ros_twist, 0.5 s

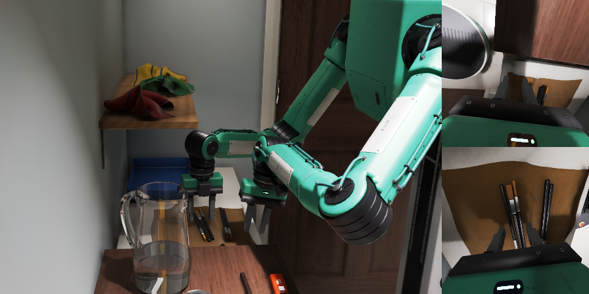R 555 -64 31, 0 -1 -100, -99 -13 0, 46. L 427 71 59, 18 0 -98, 98 1 18, 29. Base. Camera 639 1175 618, -10 -95 -30, -99 10 2

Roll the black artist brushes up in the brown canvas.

right_twist: {linear: {x: -0.002, y: 0.000, z: -0.027}, angular: {x: 0.00, y: 0.00, z: 0.00}}
right_gripper: {position: 0.046}
left_twist: {linear: {x: 0.000, y: 0.000, z: 0.000}, angular: {x: 0.00, y: 0.00, z: 0.00}}
left_gripper: {position: 0.029}
cmd_vel: {linear: {x: 0.000, y: 0.000}, angular: {z: 0.000}}
